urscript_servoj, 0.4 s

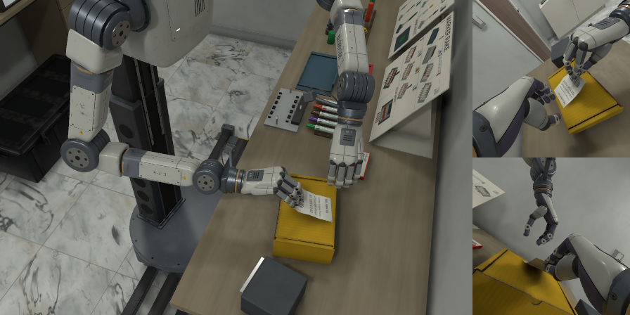R joints -14 18 -15 106 -11 2 23, 515 -138 130, 75 26 -61, 58 20 79, 0, tips 15 39 124, 21 48 125, 4 51 125, -12 47 121, -27 49 110. L joints 77 18 -100 77 89 -38 -14, 575 -54 156, 0 0 -100, -33 94 0, 32, tips 15 -23 125, 21 -70 126, 4 -70 125, -13 -71 122, -27 -73 109. Torso joints 817. Base. Camera 720 -780 986, -34 58 -74, 86 51 0
servoj([-0.2402, 0.3066, -0.2618, 1.8529, -0.1839, 0.0277, 0.4089]) # right
rq_move(255) # right
set_thumb([0.015, 0.039, 0.124]) # right
set_index([0.021, 0.048, 0.125]) # right
set_middle([0.004, 0.051, 0.125]) # right
set_ring([-0.012, 0.047, 0.121]) # right
set_little([-0.027, 0.049, 0.110]) # right
servoj([1.3462, 0.3095, -1.7372, 1.3453, 1.5533, -0.6625, -0.2407]) # left
rq_move(170) # left
set_thumb([0.015, -0.023, 0.125]) # left
set_index([0.021, -0.070, 0.126]) # left
set_middle([0.004, -0.070, 0.125]) # left
set_ring([-0.013, -0.071, 0.122]) # left
set_little([-0.027, -0.073, 0.109]) # left
set_torso([0.817])
set_base([0.000, 0.000, 0.0000])

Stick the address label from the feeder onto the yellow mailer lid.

servoj([-0.1632, 0.4512, -0.3850, 1.9326, -0.1302, -0.3270, 0.4938]) # right
set_thumb([0.017, 0.053, 0.119]) # right
set_index([0.020, 0.043, 0.123]) # right
set_middle([0.004, 0.048, 0.123]) # right
set_ring([-0.012, 0.048, 0.121]) # right
servoj([1.3269, 0.2329, -1.7596, 1.2673, 1.5539, -0.6356, -0.2385]) # left
rq_move(168) # left
set_index([0.021, -0.071, 0.126]) # left
set_middle([0.004, -0.071, 0.126]) # left
set_torso([0.818])
set_base([0.000, 0.000, 0.0001])
